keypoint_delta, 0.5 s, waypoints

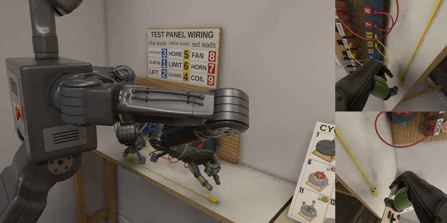R 151 448 762, 52 71 -47, 68 -1 74, 16, tips 16 25 124, 15 69 126, 6 43 74, -10 40 66, -21 39 60. L -154 475 1045, -51 71 49, -69 1 -73, 16, tips 15 -25 124, 16 -69 125, 6 -43 74, -10 -40 66, -21 -39 60. Base. Camera 509, 0 27 96, 100 -1 0

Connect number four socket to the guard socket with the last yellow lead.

R495547497498500498504501505t500500499i500500500m500500500r500500500l500500500 L496520500500501500508501505t500501499i500500500m500500500r500500500l500500500 B500500500
